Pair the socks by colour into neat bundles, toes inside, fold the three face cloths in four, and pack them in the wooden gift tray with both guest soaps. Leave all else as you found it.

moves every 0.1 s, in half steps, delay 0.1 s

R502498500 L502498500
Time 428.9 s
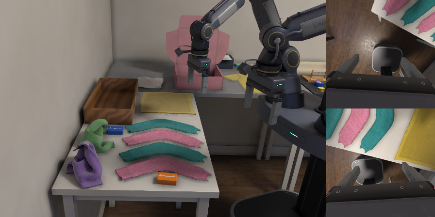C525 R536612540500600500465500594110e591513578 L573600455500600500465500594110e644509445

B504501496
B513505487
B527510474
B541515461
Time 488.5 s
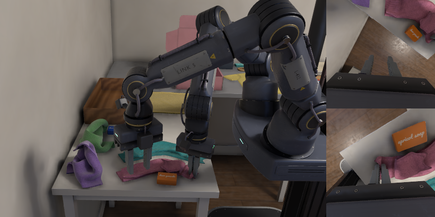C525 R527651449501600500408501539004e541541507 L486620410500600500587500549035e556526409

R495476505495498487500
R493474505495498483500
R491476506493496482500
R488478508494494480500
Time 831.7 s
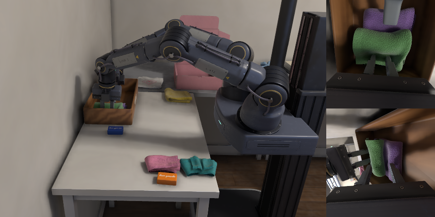C525 R446636561500557418500582557046e517571623 L444643538494599516600506500025e511557492

R498498491504500499500
R498496489506500499500
R498496489508500502500
R498498489508502502500
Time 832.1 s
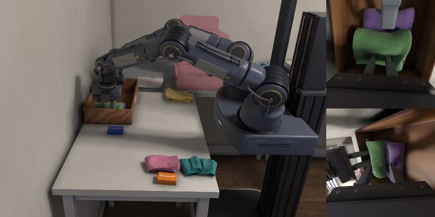C525 R445636559501560420500580560046e516570622 L444643538494599516600506500025e511557492

R498500489508500500500
R498500489508500500500
R498498489508500500500
R500498490508500502500
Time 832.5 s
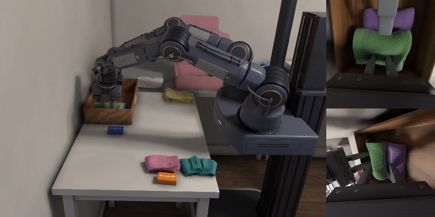C525 R445636557500564423500577564046e515568619 L444643538494599516600506500025e511557492

R500498488508500502500
R502500488508500500500
R502502490508500500500
R502504490508500500500
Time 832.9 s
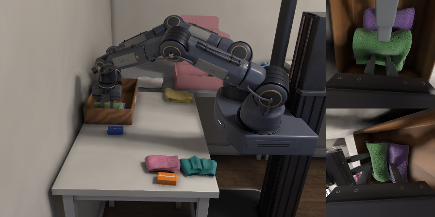C525 R444636555500568427500573568046e514565617 L444643538494599516600506500025e511557492

R502506490508500500500
R502506490508500500500
R502506490506500501500
R502506490506500501500
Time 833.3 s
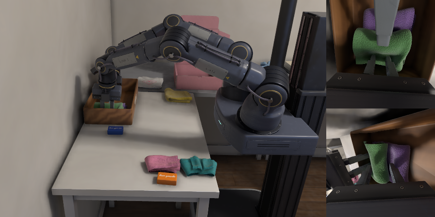C525 R444638553500572431500569572046e514564614 L444643538494599516600506500025e511557492

R502506490
R502504488
R502502488
R502500488
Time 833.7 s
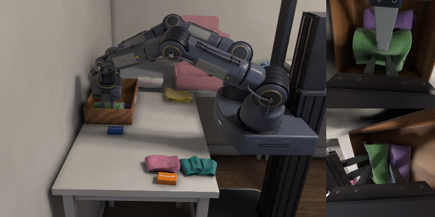C525 R444639552500574432500568574046e513563612 L444643538494599516600506500025e511557492

R502500488
R502500488
R500498488
R500494488496500499500
